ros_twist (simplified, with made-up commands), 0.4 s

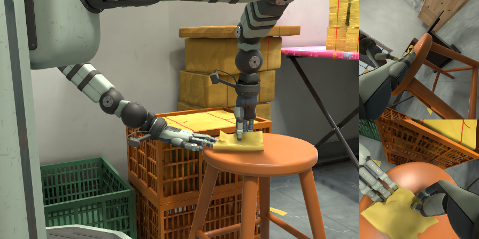R 416 -340 469, -57 -5 -82, 82 12 -57, 0, tips 13 36 104, 17 48 106, 3 46 105, -11 46 102. L 369 -225 403, 9 -39 -92, -9 91 -40, 26, tips 47 -87 62, 22 -122 79, 3 -129 83, -15 -122 80. Camera -587 -531 748, 92 33 -22, 33 -94 -2

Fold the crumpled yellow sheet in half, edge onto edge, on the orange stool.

right_twist: {linear: {x: 0.058, y: 0.002, z: -0.002}, angular: {x: 0.00, y: 0.00, z: 0.00}}
right_gripper: {position: 0.000}
right_thumb: {thumb_x: 0.000, thumb_y: 0.000, thumb_z: 0.000}
right_index: {index_x: 0.000, index_y: 0.000, index_z: 0.000}
right_middle: {middle_x: 0.000, middle_y: 0.000, middle_z: 0.000}
right_ring: {ring_x: 0.000, ring_y: 0.000, ring_z: 0.000}
left_twist: {linear: {x: 0.000, y: 0.000, z: 0.000}, angular: {x: 0.00, y: 0.00, z: 0.00}}
left_gripper: {position: 0.011}
left_thumb: {thumb_x: 0.000, thumb_y: 0.000, thumb_z: 0.000}
left_index: {index_x: 0.000, index_y: 0.000, index_z: 0.000}
left_middle: {middle_x: 0.002, middle_y: -0.001, middle_z: 0.004}
left_ring: {ring_x: -0.003, ring_y: 0.002, ring_z: 0.004}
